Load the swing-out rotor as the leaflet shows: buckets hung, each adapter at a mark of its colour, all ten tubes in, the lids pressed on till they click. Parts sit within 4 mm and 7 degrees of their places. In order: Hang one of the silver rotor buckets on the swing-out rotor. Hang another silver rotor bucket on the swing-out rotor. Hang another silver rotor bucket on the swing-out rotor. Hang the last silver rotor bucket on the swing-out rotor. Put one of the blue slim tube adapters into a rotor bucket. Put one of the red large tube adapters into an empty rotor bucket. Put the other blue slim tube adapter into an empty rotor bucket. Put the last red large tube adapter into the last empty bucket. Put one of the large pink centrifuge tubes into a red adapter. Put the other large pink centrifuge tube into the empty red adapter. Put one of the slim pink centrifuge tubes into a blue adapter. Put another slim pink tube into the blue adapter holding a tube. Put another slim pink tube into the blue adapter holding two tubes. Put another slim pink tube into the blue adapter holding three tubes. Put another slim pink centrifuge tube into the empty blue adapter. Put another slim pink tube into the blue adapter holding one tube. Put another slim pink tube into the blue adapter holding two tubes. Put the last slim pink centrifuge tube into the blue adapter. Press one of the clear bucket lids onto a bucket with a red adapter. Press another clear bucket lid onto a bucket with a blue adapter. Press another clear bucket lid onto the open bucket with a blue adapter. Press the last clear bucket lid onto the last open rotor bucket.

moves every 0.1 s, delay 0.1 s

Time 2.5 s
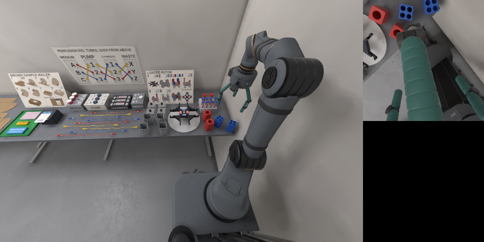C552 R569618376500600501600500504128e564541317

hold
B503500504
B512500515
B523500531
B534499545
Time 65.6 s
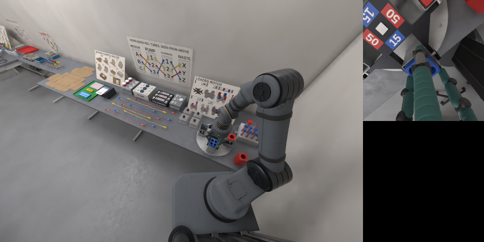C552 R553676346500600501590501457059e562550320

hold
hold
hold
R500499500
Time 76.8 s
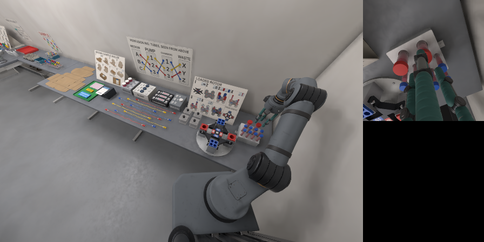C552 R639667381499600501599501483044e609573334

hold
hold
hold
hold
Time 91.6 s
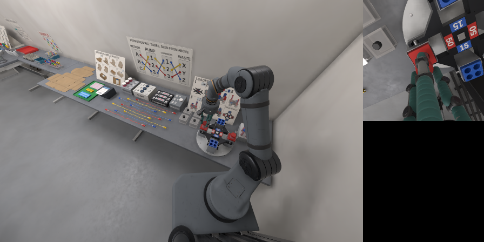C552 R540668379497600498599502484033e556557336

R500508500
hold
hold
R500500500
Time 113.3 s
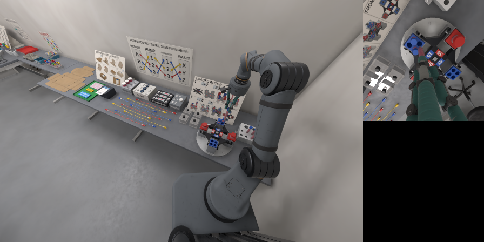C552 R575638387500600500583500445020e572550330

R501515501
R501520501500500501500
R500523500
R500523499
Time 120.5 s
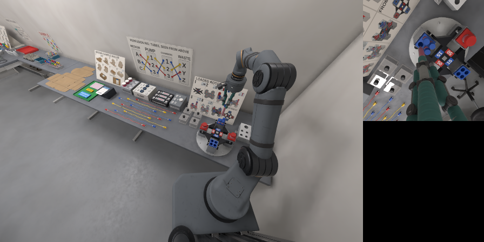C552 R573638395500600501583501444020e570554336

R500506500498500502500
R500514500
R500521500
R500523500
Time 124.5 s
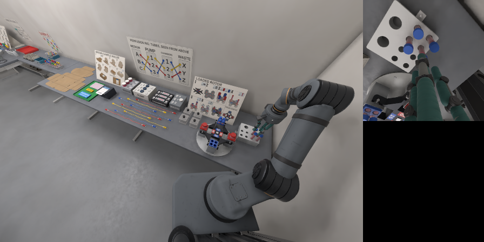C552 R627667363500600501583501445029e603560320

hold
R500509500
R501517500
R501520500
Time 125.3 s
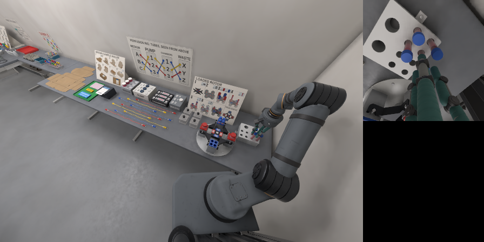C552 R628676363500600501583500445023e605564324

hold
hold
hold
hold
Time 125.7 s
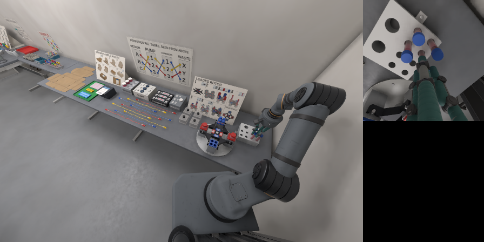C552 R628676363500600501583500444019e605564324

R500491500
R500480500
R500467500
R500460499
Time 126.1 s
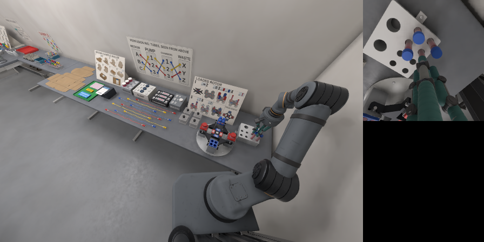C552 R628672363500600501583500445019e604562322

R499457499
R496457500
R489459498e487486485
R480462497
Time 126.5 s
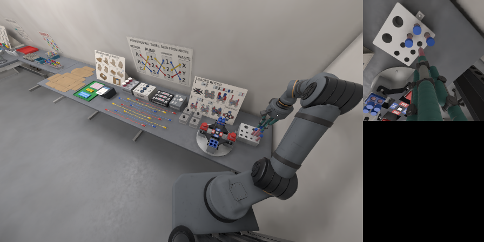C552 R627654362500600501583501444019e600554316

R468470494
R458478493
R451486493
R448492492
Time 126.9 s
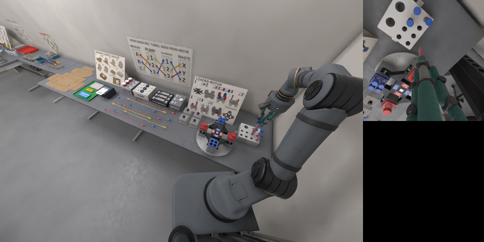C552 R615640360501600502583500445019e591547309

R448496491
R448496492
R448496492
R448496491500500500500
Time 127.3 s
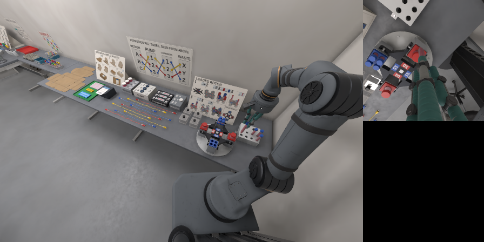C552 R592638357501600501583500445019e580542302

R449495491
R449495492
R449497492
R451501492
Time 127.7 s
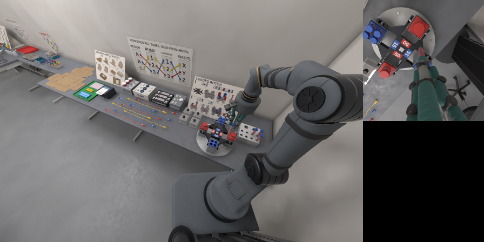C552 R570636353501600502583500444019e573540298

R460511494
R471522495
R484525498
R494521499e498504511
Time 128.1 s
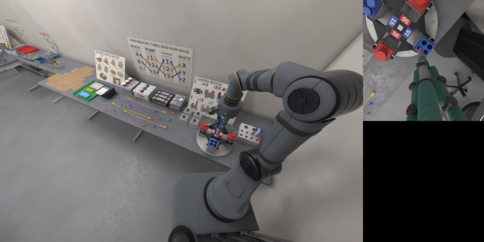C552 R553640350501600501583500444019e568539300

R499512500e501503506
Re501501502
R500500500
hold
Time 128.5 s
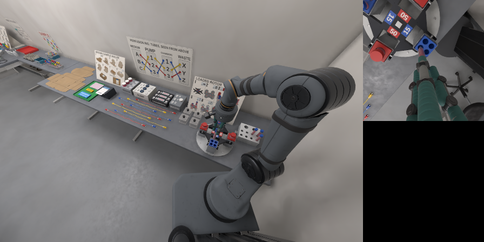C552 R551646350500600501583501444019e567540303

hold
R500503500498500501500
R499507500497500502500
R499514501498500502500
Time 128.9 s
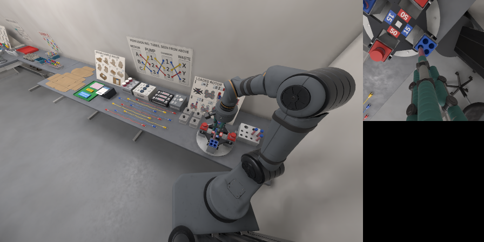C552 R551647350500600500583500444019e567541304

R499521500
R500529499
R500535500
R500535500
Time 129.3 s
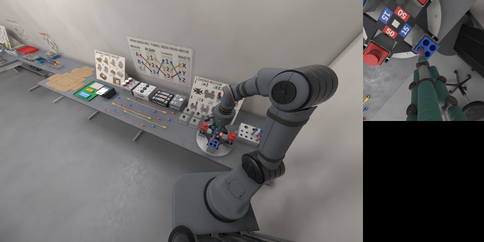C552 R550656350498600498583501444019e565543310

R500530500
R500522500
R500515500
R500508499
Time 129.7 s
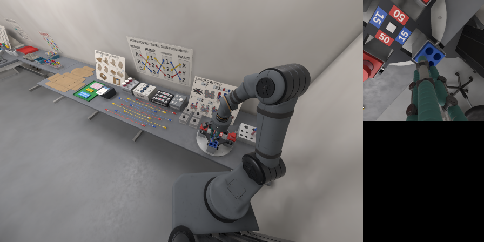C552 R550669350498600498583501444019e562547319

hold
R500500500
hold
R500500500500500500510
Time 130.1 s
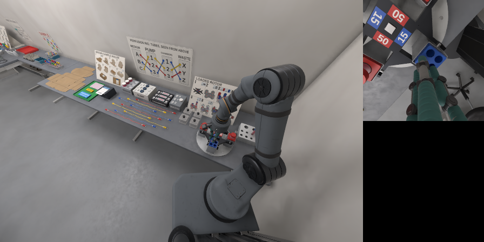C552 R550671350498600499583501444019e562548321

R500500500500500500506
hold
hold
R500498500
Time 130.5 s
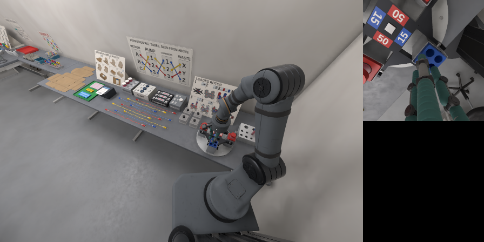C552 R550671350498600499583501444026e562548321

R500490500
R501480501
R506468502
R514461503
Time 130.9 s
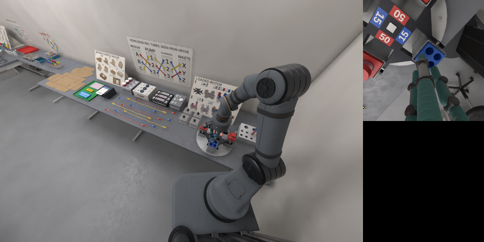C552 R551667350498600499583501444026e563546318

R527468507
R538481510500499500503
R546496513500498499500
R549506513
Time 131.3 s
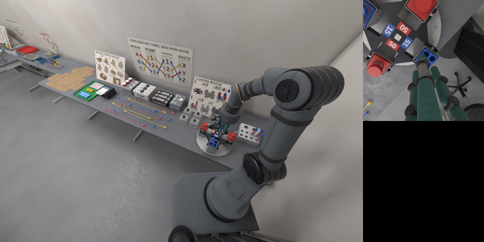C552 R561653353498600499584502445026e570542309

R550510513500499499500
R550510513e524512512
R550510513501499499500
R550510513501498499500
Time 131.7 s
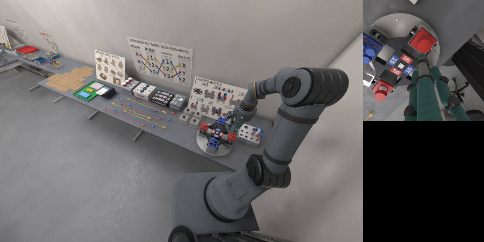C552 R582657358498600499584501446029e579546314

R549511514
R549511515501499499500
R550511514
R550510513501499498500
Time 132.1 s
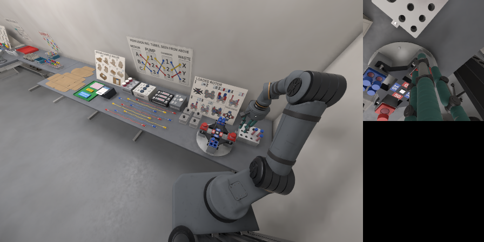C552 R604661364498600499586501448029e590552320

R549510514501498498500
R545509514
R536508511501499499500
R524505507
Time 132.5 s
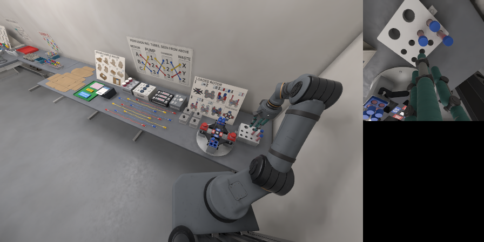C552 R625665370499600500587500450029e601561326

R512502504
hold
hold
R500500500
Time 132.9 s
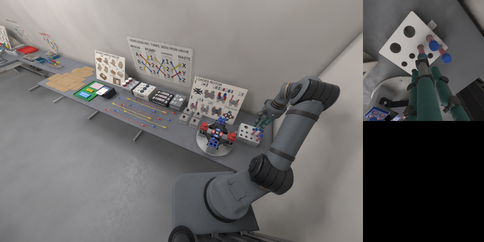C552 R631667372500600500587500450029e605564328

R501502500
R502509500501500500500
R502517501
R502520501
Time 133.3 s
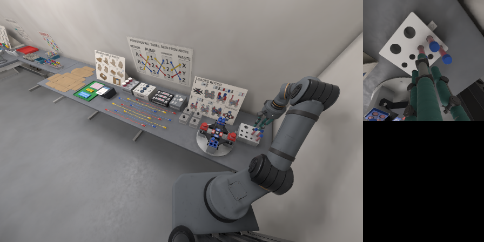C552 R632668372500600501587500450029e605565328

R501519501500500500485
R500512500
hold
R500501500
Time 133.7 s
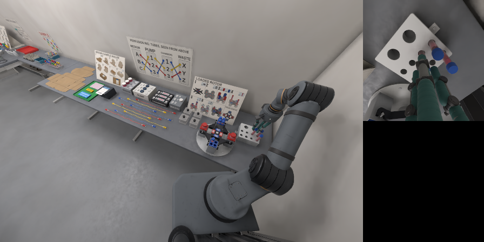C552 R632676372500600501587500450021e607568330

hold
hold
R500490500
R500479500
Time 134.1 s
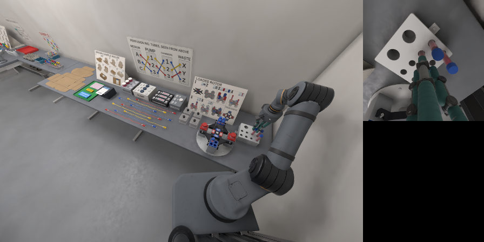C552 R632676372500600501587500450020e607568331

R499467499
R498461499500500500500
R495458498
R489459496e488483485
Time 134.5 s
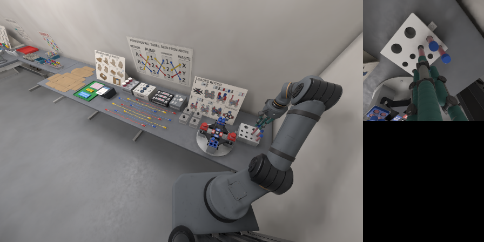C552 R632663372500600502587501450019e604562326

R479463492
R470468487
R461477484
R455485483
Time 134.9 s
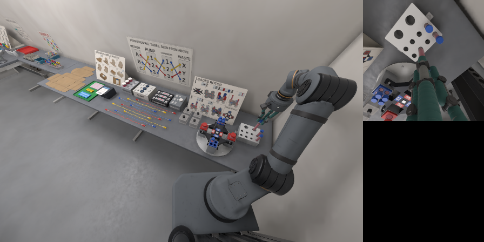C552 R624647368501600502587501450019e596553319

R451489482
R452490481
R452491481
R451492481499500500500
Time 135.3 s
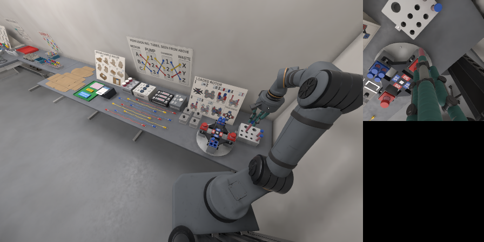C552 R604641361501600502587500450019e585545308

R451492482
R451491482
R452491482
R452491481
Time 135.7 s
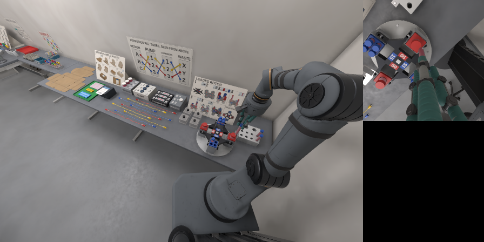C552 R583637353502600502587500450019e576540298

R452491482
R453493482
R460502485e498500494
R469511488
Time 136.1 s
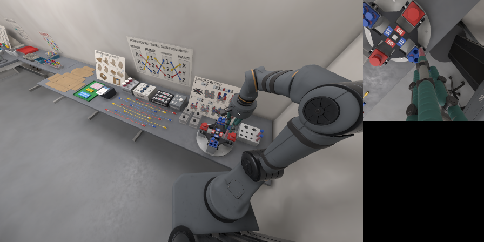C552 R560634344501600502587500450019e571539289

R482517493500500501500
R492518498
R497512499
hold
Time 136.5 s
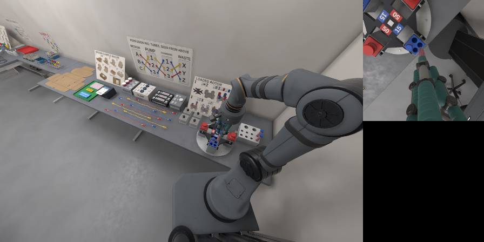C552 R554640342501600502587500450019e570539291

R500500500
hold
hold
R500502501498500501500
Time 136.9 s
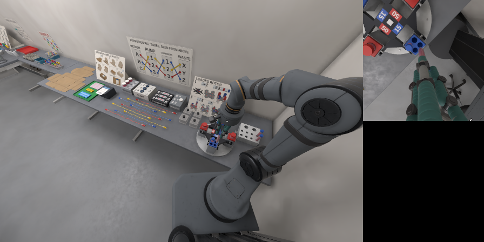C552 R553641342500600502587501450019e570539292

R500505502497501503500
R500514502
R500521500499500501500
R500524499
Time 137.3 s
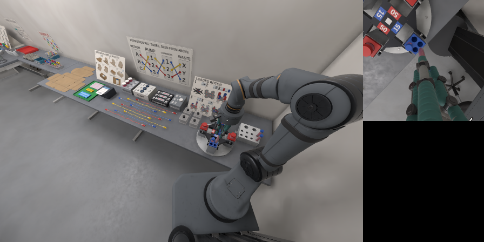C552 R553644342498600499586501450019e569539295

R500525500
R500531500
R500536500e496510525
R500536500e497514524
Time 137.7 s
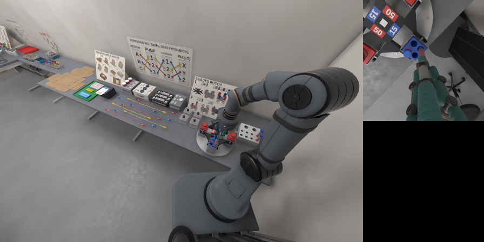C552 R553655342498600498586501450019e567540304

R501531499e497515519
R500523500e497511514
R499516500e497508510
R500508500
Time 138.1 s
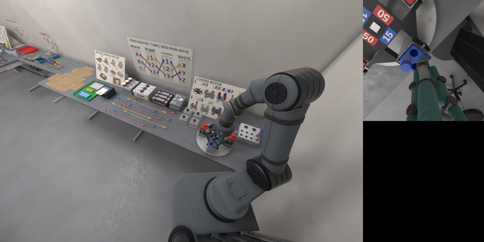C552 R553669342498600498586501450019e565546313

R500503500
hold
hold
hold
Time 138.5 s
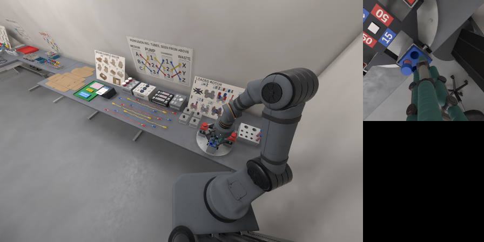C552 R553671342498600499586501450019e564547315

hold
hold
R500500500500500500510
R500500500500500500506
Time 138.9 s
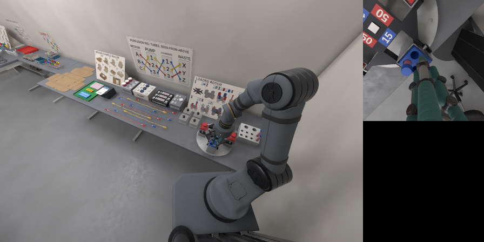C552 R553671342498600499586501450019e564547315

hold
hold
R500498500
R500489500
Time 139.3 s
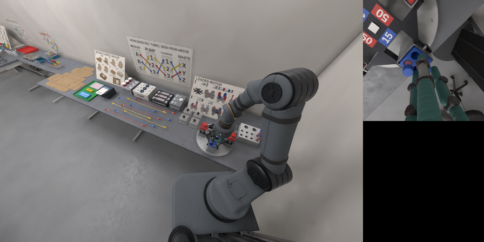C552 R553671342498600499586501450026e564547315

R502478500
R507466501
R515462503
R528470506
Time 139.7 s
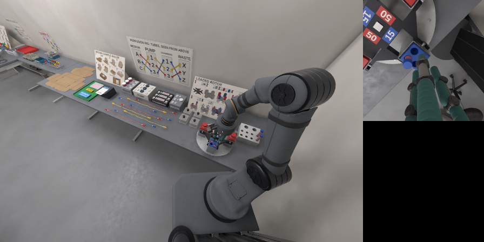C552 R555662342498600499586501450026e567543307

R540483508500501499503
R547496510500502499500
R549505510
R551510510500501499500
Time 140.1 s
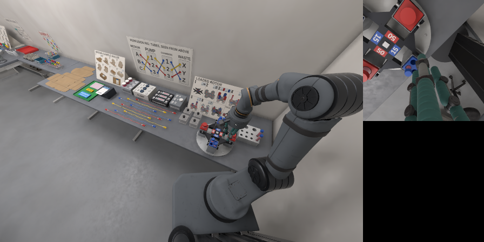C552 R570654346498600499586501449029e574542302

R551511511
R550511511501502499500
R551510510
R551510510501501499500
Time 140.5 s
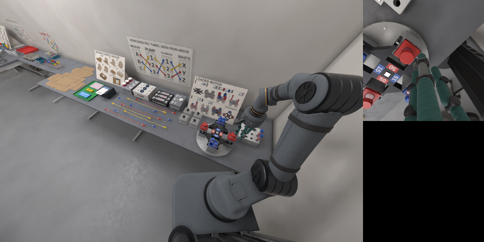C552 R591658350498600499585501447029e584545307

R551511510501501499500
R551511511
R550510511501501498500e527518509
R549510510501502498500
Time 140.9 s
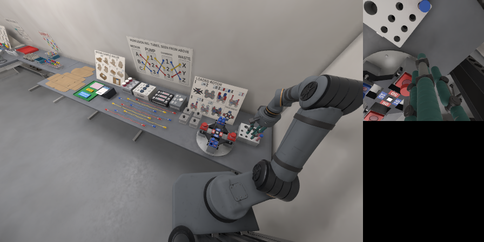C552 R613662354498600500584502446029e595552313

R546510509
R536508508501501499500
R523505507
R510502503
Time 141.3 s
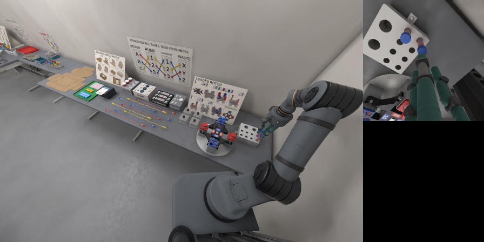C552 R632667358499600500583501444029e606560317

R503500501
hold
hold
R501508501500500499500
